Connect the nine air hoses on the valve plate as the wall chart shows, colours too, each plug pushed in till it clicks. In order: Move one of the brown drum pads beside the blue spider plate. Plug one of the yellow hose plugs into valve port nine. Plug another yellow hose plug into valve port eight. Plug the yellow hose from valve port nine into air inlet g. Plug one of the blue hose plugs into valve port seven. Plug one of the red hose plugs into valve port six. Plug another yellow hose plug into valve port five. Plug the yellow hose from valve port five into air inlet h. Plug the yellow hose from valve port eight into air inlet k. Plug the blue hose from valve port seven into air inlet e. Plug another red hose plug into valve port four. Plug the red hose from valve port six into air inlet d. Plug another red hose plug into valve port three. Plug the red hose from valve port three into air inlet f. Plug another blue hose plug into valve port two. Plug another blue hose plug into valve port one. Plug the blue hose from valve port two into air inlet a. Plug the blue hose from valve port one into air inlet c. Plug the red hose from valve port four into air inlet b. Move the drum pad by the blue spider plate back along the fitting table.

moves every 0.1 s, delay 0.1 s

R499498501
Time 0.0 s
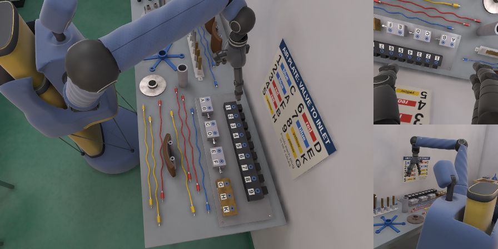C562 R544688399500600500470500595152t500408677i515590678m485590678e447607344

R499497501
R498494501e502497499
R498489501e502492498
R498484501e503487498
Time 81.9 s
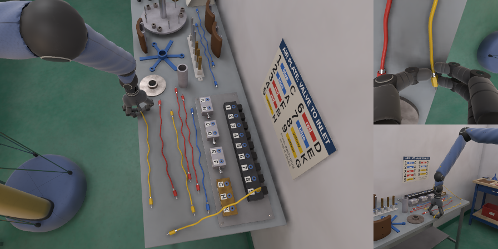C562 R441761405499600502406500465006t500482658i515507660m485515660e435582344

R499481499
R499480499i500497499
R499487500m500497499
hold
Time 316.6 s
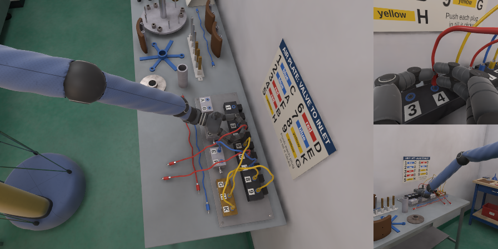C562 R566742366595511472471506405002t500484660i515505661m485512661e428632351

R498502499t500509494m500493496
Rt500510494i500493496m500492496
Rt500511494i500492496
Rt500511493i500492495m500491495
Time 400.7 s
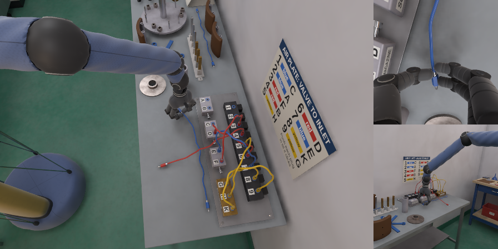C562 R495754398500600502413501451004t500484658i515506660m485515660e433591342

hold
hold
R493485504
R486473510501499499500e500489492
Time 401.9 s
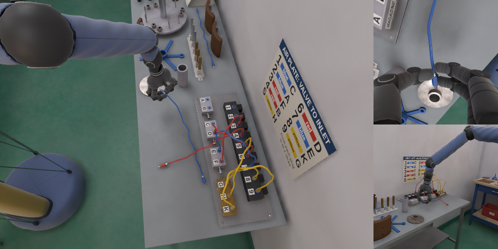C562 R473737417508599507417511446003t500484659i515506661m485514660e431578336

R464483527503497497500
R465483527503497497500
R464483527502497496500
R464484528502497496500
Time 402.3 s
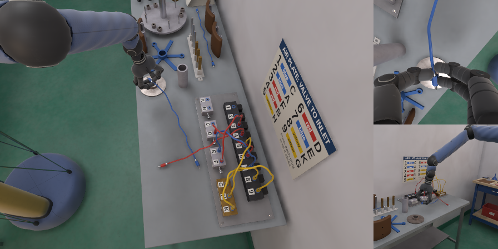C562 R458730430514598511420518443003t500485659i515506661m485514660e431577336

R464484529503497496500
R463483529503496496500
R464483529503496496500
R465482530503496496500
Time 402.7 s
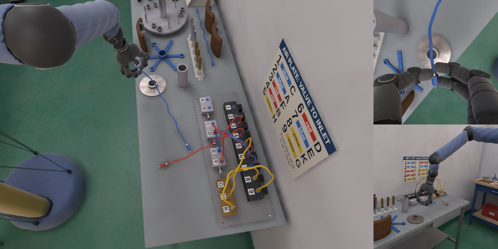C562 R442724443520597515424525439003t500485659i515506661m485514660e432581338

R465482532503495495500
R470484531504493495500
R490490523506491496500t500506497i500495497m500495498
R514495512507490497500t500505497m500496498
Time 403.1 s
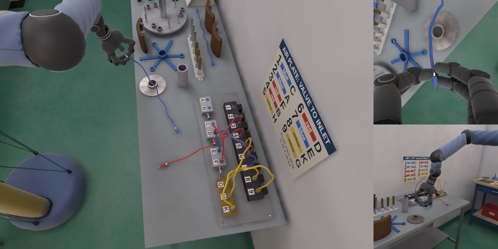C562 R428717457525594522432533435003t500485659i515506661m485514660e433589343

R532502495505491498500t500506497m500495498
R542507481503493498500i500494496
R545508476501496497500t500507496i500493496m500494497e496480485
R545508474498497496500t500508496i500492496m500493497e497487489
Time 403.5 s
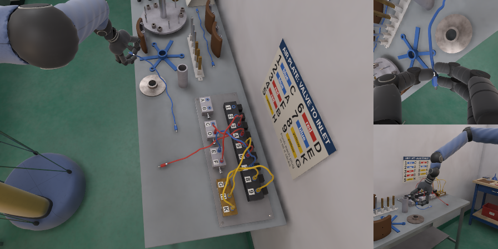C562 R440718458525592531442540429002t500485659i515506661m485514660e432581338

R544508473497498495500t500507496i500493496e498491493
R543507472496499493500i500494497m500494498
R541508471495500492500t500508496i500493496m500494497
R541507471494500491500t500509495m500493496
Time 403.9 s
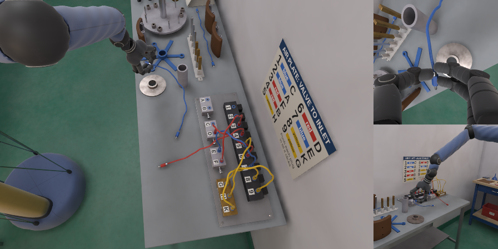C562 R460722446531591528447541425002t500485659i515505661m485513660e431576335

R540507470494500491500i500492495m500492496
R539507470493501491500t500510495i500491495
R539507470493502490500
R539508470493501489500t500510494
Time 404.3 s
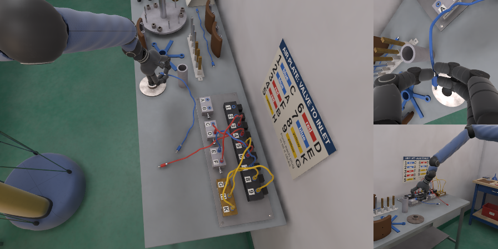C562 R478726433542589519452540422002t500485659i515505661m485513660e430575335

R539507470492501489500m500491496
R539507470491502489500
R539506471491502488500
R540506471492502487500
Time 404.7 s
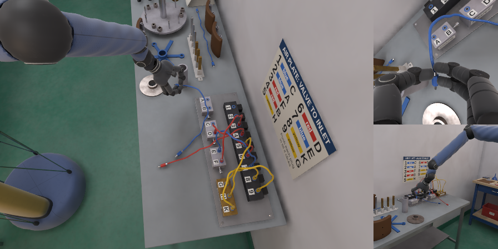C562 R496730420555583508457537418001t500485659i515505661m485513661e431578337

R540506473491502487500
R541505474490502486500
R543504477490502485500
R543502480489503484500
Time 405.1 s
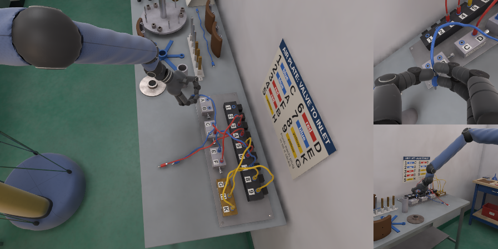C562 R515733407570572496461533414001t500485659i515505661m485513661e432585340

R541499486488503483500
R538496495488502482500
R533492505488503482500
R527489513488503482500
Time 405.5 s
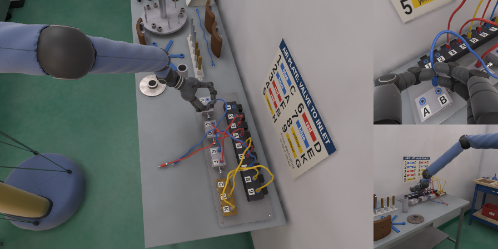C562 R535733401584552482465526410001t500485659i515505661m485513661e433600346

R525491515488502481500
R523496509488501481500e492549529
R521507494489500484500
R519515482491499487500
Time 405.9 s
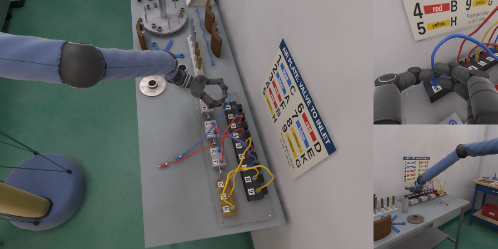C562 R549730404593522471467516407001t500485659i515505661m485513661e430623357

R517518476493498491500
R515516477496498494500
R515511481498498497500
R514507487
